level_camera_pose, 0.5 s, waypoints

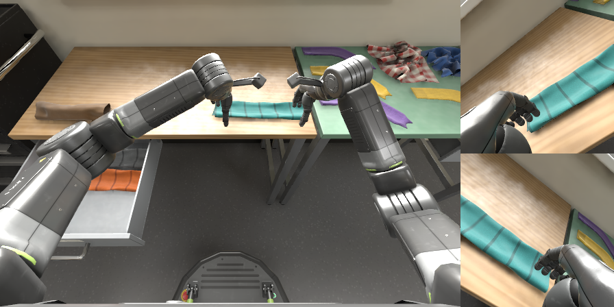R 220 470 464, -5 100 -6, 0 6 100, 70, tips 15 4 124, 21 89 125, 4 89 125, -13 90 122, -27 88 110. L -12 471 464, 5 100 -5, 0 -5 -100, 70, tips 15 -4 124, 21 -89 125, 4 -89 125, -13 -90 122, -27 -88 110. Base. Head 0 52. Camera 1323, 0 84 55, 100 0 0
R555618366495600494500506600070t500500500i500500500m500500500r500500500l500500500 L497618366505600495500495400070t500500500i500500500m500500500r500500500l500500500 B500500500 E500500

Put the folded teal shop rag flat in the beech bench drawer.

R555627374495600494500506600070l499503499 L498626376506600495500495400070l499497499 E499500
